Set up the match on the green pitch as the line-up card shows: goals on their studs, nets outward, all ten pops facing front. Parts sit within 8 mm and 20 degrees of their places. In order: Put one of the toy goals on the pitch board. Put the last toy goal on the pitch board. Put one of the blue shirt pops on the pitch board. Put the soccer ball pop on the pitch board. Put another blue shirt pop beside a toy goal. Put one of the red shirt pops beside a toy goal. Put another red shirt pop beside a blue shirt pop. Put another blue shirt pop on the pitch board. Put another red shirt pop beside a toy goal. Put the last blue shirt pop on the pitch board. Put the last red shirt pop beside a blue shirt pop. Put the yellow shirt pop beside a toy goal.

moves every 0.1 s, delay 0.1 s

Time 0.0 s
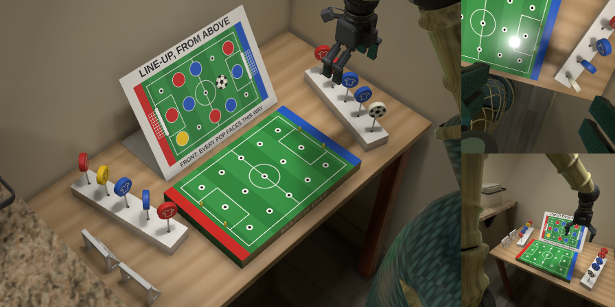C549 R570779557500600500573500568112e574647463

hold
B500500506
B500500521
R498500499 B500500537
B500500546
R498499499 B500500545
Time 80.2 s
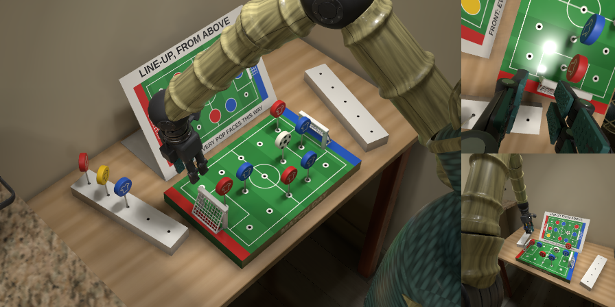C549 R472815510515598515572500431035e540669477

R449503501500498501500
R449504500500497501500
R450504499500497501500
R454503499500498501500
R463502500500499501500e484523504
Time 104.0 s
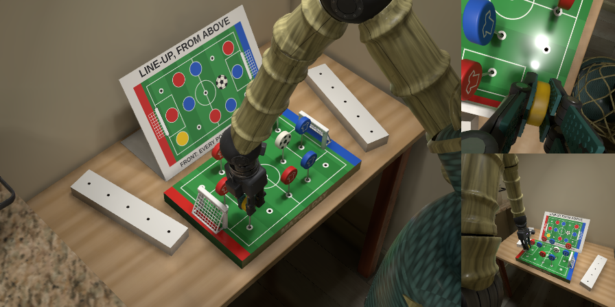C549 R512829495512599511569500428014e546661471

R500505500
R500502499
hold
hold
hold
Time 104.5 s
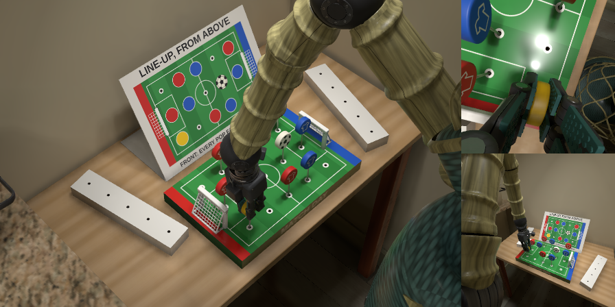C549 R512831495512599511569500428014e544662471

R500500500500500500521
hold
hold
hold
hold
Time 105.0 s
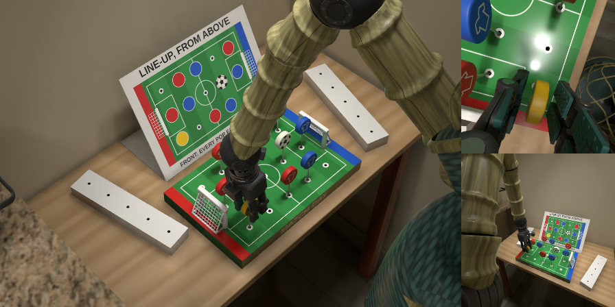C549 R512831495512599511569500428035e544662471

hold
R500494500
R500484500e514489501
R501471500e525481501
R501459500e535474498
R504453496500501500540e541471493
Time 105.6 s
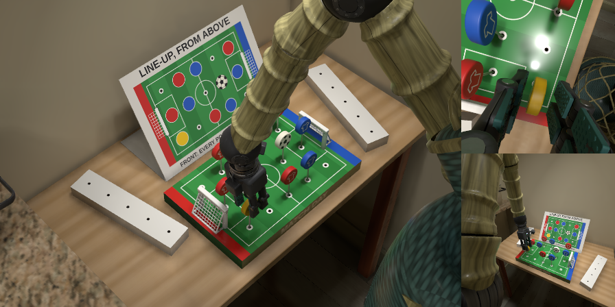C549 R512822495512599511569500428035e555654470

R510452489500500500540e544470488
R518457482500500499540e543471484
R524466475500500499540e538476480
R523477476500500499539e532482482
R517485482e523488487
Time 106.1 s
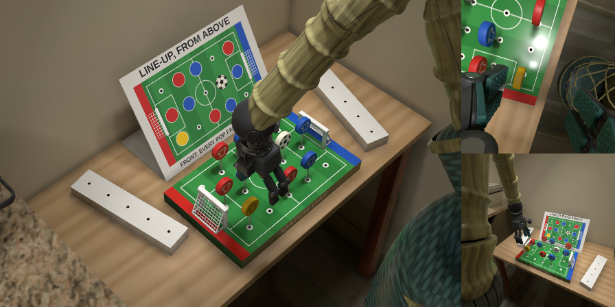C549 R519801488511599512569501428088e573642463

R510492489e513493494
R504497496e505497499
Re501499501
hold
hold
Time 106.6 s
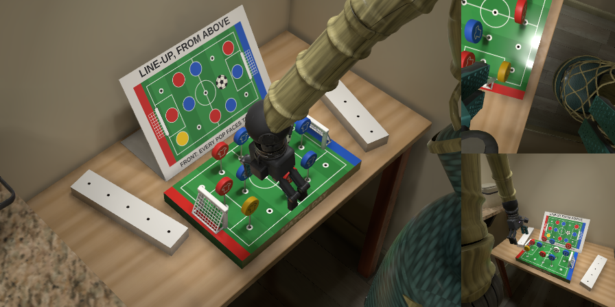C549 R524796483512599512569500428112e580638459

hold
hold
hold
hold
hold
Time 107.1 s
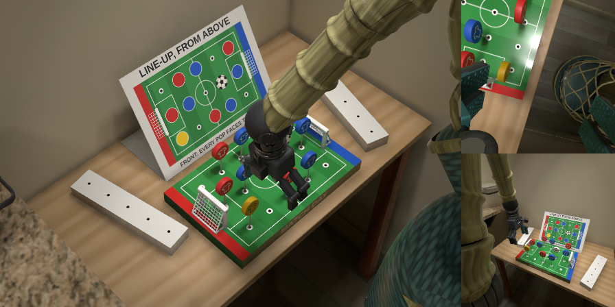C549 R524796483512599511569500428112e580638459

hold
hold
hold
hold
hold
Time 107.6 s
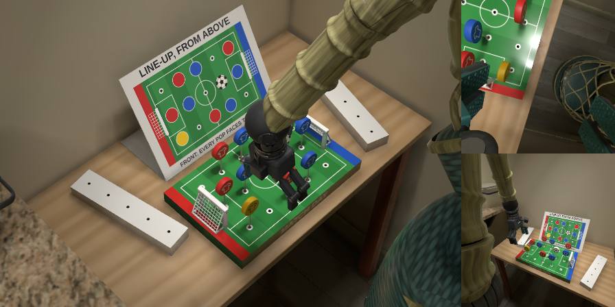C549 R524796483512599511569500428112e580638459

done
